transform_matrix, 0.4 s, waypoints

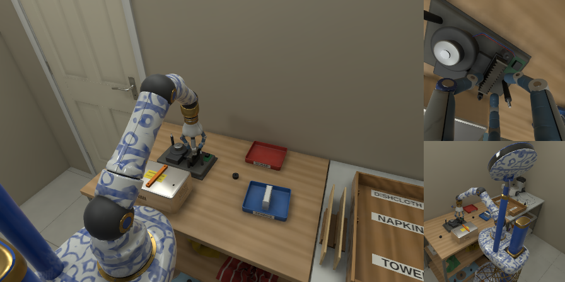R 606 92 101, 0 0 -100, -2 -100 0, 43, tips 0 -31 146, 25 14 146, -26 15 146. Base. Camera -167 -409 828, 71 37 -60, 43 -90 -5
matrix: 1.000 -0.017 0.004 0.606 -0.017 -1.000 0.004 0.092 0.004 -0.004 -1.000 0.101; gripper: 0.043; thumb: 0.000 -0.031 0.146; index: 0.025 0.014 0.146; middle: -0.026 0.015 0.146
base: 0.000 0.000 0.000

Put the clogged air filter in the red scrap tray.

matrix: 1.000 -0.018 0.005 0.606 -0.018 -1.000 0.004 0.092 0.005 -0.004 -1.000 0.074; gripper: 0.047; thumb: 0.000 -0.032 0.147; index: 0.027 0.016 0.147; middle: -0.027 0.016 0.147
